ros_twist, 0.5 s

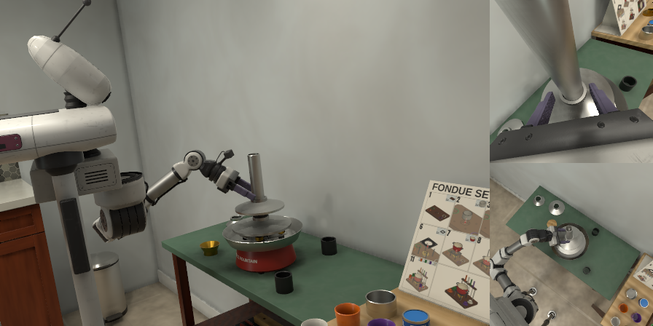R 680 173 245, 71 -40 -58, -50 -87 -1, 66. Base. Camera 124 -1309 652, 34 92 -19, 93 -36 -11

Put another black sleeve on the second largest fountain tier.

twist: {linear: {x: -0.120, y: -0.056, z: 0.068}, angular: {x: 0.00, y: 0.00, z: -0.12}}
gripper: {position: 0.069}
cmd_vel: {linear: {x: 0.000, y: 0.000}, angular: {z: 0.000}}
